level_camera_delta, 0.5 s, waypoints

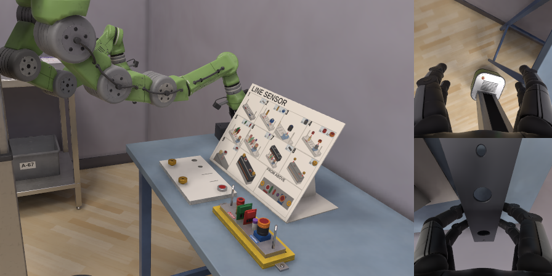R 174 519 1417, 35 93 12, -31 0 95, 51, tips 19 -33 146, 18 34 146, -18 34 146, -18 -33 146. L -302 492 1607, 22 98 0, 70 -15 -70, 126, tips 18 74 147, 18 -74 147, -18 -74 147, -18 74 147. Base. Camera 598, 2 38 93, 100 -6 0

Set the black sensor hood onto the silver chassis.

R356485478500562500485t500526492i500463486m500462486r500535487 L500500500 B500500500
